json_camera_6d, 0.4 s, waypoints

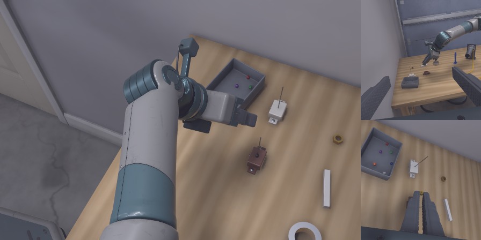R 127 -2 860, 64 17 75, 73 17 -66, 7. L -342 -360 840, 84 52 -13, -52 73 -43, 128. Camera 864, -6 -52 -85
{"right": {"position": [0.127, -0.002, 0.860], "rotation": [0.240, -0.971, 0.014, 0.727, 0.170, -0.665], "gripper": 0.007}, "left": {"position": [-0.342, -0.360, 0.840], "rotation": [0.131, -0.433, -0.892, -0.522, 0.734, -0.434], "gripper": 0.128}}

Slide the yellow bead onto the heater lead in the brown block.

{"right": {"position": [0.134, 0.031, 0.840], "rotation": [0.518, -0.760, -0.392, 0.592, 0.649, -0.477], "gripper": 0.004}, "left": {"position": [-0.342, -0.360, 0.840], "rotation": [0.131, -0.432, -0.892, -0.521, 0.735, -0.433], "gripper": 0.128}}
